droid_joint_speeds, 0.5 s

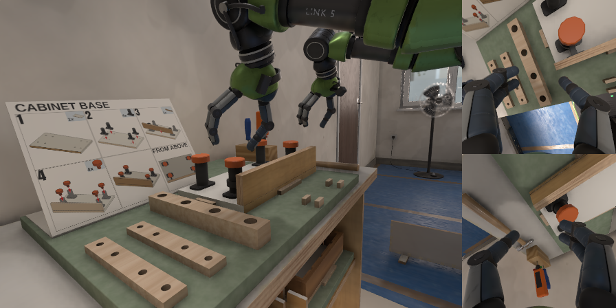R joints -8 19 86 -35 -109 -60, 616 -204 1010, 31 3 -95, 41 90 16, 64, tips 0 -41 146, 12 40 147, -12 40 147. L joints 5 14 95 28 -107 57, 602 228 1013, 40 12 -91, -45 -84 -31, 63, tips 0 41 146, 12 -40 147, -12 -40 147. Torso joints 782. Base. Camera 287 613 1077, 63 -75 -18, -77 -64 -6

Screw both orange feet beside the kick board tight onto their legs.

[0.19, -0.61, 0.69, -0.08, 0.41, 0.37, 0.49, 0.000, 0.000, 0.000, 0.000, 0.000, 0.000, 0.000, 0.000, 0.000, 0.47, -0.47, 0.46, 0.25, 0.32, -0.44, 0.49, 0.000, 0.000, 0.000, 0.000, 0.000, 0.000, 0.000, 0.000, 0.000, 0.000, 0.000, 0.000, 0.000]
